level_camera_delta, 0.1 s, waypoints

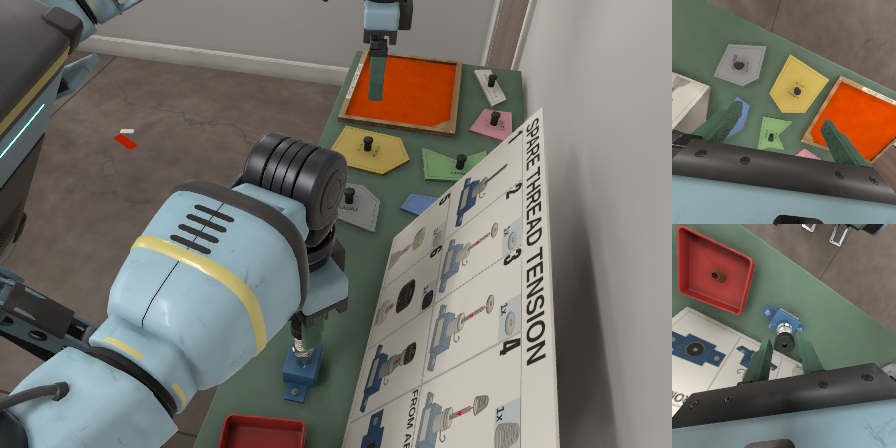R -25 507 365, 1 100 1, -51 0 86, 34. L 74 422 786, 0 100 0, 6 0 100, 110. Camera 602, 2 69 72, 100 -3 0

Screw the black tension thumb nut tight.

R500501500500484500500 L500500500
